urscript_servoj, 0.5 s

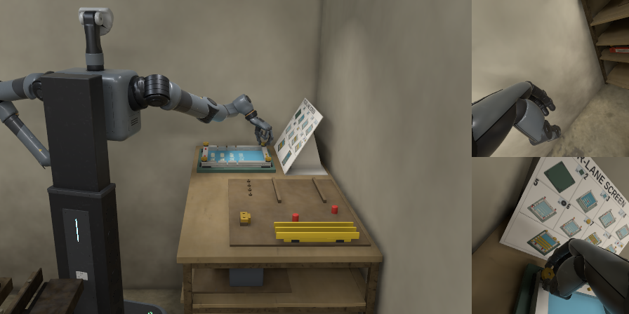R joints 54 35 -32 33 17 -83 96, 677 -523 944, 1 0 -100, -5 -100 0, 16, tips 15 31 123, 25 66 125, 6 62 123, -13 42 56. L joints 20 85 -100 125 -37 -50 124, 290 262 787, 1 0 -100, -100 0 -1, 30, tips 17 -24 124, 26 -70 125, 6 -70 125, -13 -41 66. Torso joints 735. Base. Camera -1523 -905 1597, 92 22 -31, 23 -97 1
servoj([0.9352, 0.6177, -0.5582, 0.5798, 0.2891, -1.4556, 1.6753]) # right
rq_move(213) # right
set_thumb([0.015, 0.031, 0.123]) # right
set_index([0.025, 0.066, 0.125]) # right
set_middle([0.006, 0.062, 0.123]) # right
set_ring([-0.013, 0.042, 0.056]) # right
servoj([0.3571, 1.4826, -1.7465, 2.1767, -0.6517, -0.8691, 2.1637]) # left
rq_move(176) # left
set_thumb([0.017, -0.024, 0.124]) # left
set_index([0.026, -0.070, 0.125]) # left
set_middle([0.006, -0.070, 0.125]) # left
set_ring([-0.013, -0.041, 0.066]) # left
set_torso([0.735])
set_base([0.000, 0.000, 0.0000])

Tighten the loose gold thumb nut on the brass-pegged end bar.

servoj([0.9755, 0.6020, -0.5906, 0.5095, 0.3113, -1.4490, 1.7022]) # right
rq_move(246) # right
set_thumb([0.016, 0.032, 0.123]) # right
set_index([0.025, 0.065, 0.125]) # right
servoj([0.3577, 1.4811, -1.7465, 2.1766, -0.6494, -0.8695, 2.1619]) # left
rq_move(175) # left
set_middle([0.006, -0.070, 0.124]) # left
